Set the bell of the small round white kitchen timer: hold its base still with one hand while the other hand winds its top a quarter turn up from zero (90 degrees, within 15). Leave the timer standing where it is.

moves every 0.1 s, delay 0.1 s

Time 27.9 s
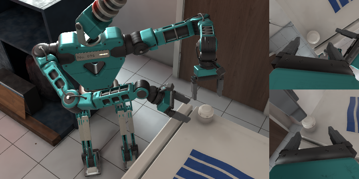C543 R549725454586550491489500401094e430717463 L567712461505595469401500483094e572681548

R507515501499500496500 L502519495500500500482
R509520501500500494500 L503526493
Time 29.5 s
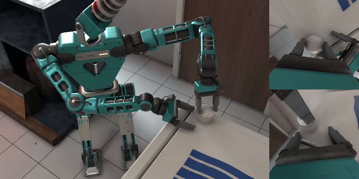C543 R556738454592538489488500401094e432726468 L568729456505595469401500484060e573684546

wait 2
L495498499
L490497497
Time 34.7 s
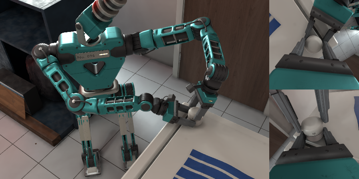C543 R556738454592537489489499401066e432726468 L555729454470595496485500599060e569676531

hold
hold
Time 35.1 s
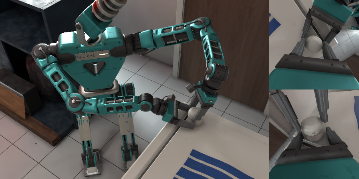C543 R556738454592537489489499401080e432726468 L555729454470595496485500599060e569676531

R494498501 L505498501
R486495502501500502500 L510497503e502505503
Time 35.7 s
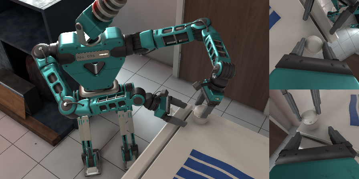C543 R544732456589545490488500401094e423724461 L563728457470595496485500599060e570678532

R480481503501500505500 L511503503
R486484503501499504500 L506503502
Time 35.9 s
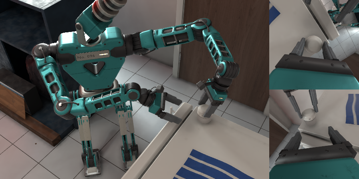C543 R539727456587548490488500401094e421722459 L566729457470595496485500599060e571679532

R492491501 L503501501
R497497500500500501500
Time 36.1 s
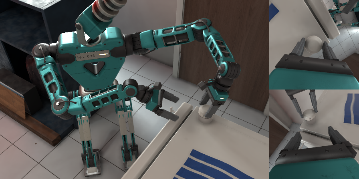C543 R537725457586550491489500401094e420720458 L566729458470595496485500599060e571679532

R500500500
hold
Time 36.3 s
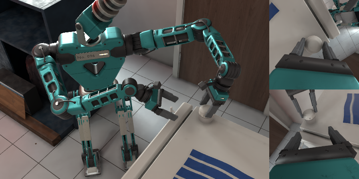C543 R537725457586550490489500401094e420720458 L566729458470595496485500599060e571679532

L499500500500500500513
hold
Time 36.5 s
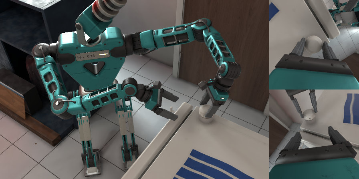C543 R537725457586550490489500401094e420720458 L566729458470595496485500599060e571679532

L500500500
hold
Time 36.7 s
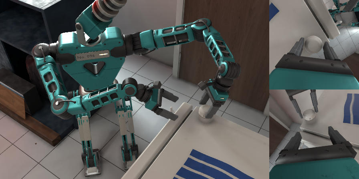C543 R537725457586550490489500401094e420720458 L566729458470595496485500599073e571679532

L501499500
L503491500
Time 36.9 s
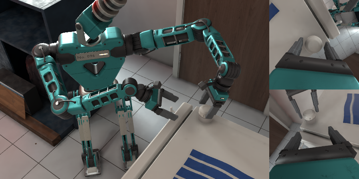C543 R537725457586550490489500401094e420720458 L566729458470595496485500599073e571679532

L505482501
L507471503
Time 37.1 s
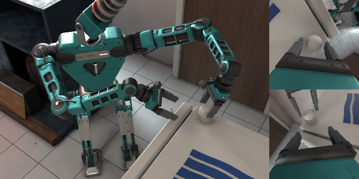C543 R537725457586550490489500401094e420720458 L568724458470595496485499599073e570678532

L509463506500500500520
L508460508
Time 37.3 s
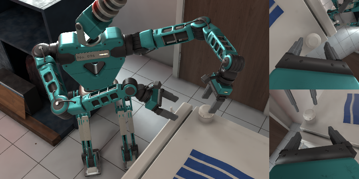C543 R537725457586550490489500401094e420720458 L570717459470595496485500599073e569675532

L505461510
L503468510
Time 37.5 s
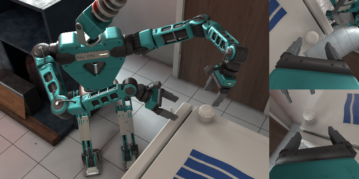C543 R537725457586550490489500401094e420720458 L571706462470595495485500599093e568672533

L501476509
L500487505
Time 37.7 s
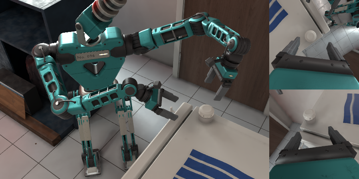C543 R537725457586550490489500401094e420720458 L571702463470595496485500599093e568671534

L500496502
hold
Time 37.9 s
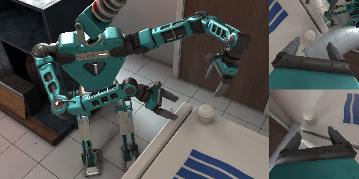C543 R537725457586550490489500401094e420720458 L571702464470595496485500599093e567670534

hold
hold
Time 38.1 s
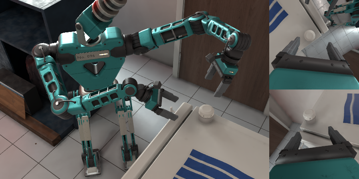C543 R537725457586550490489500401094e420720458 L571702464470595496485500599093e567670534

hold
hold
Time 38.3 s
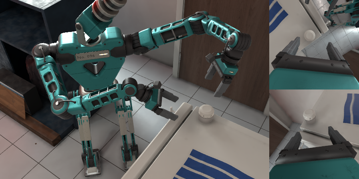C543 R537725457586550490489500401094e420720458 L571702464470595496485500599093e567670534

hold
hold
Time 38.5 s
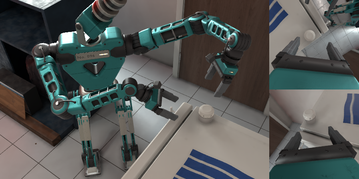C543 R537725457586550490489500401094e420720458 L571702464470595496485500599093e567670534

hold
hold
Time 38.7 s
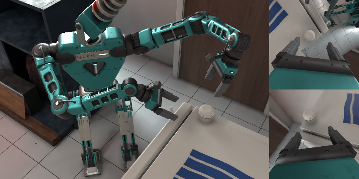C543 R537725457586550490489500401094e420720458 L571702464470595496485500599093e567670534

done
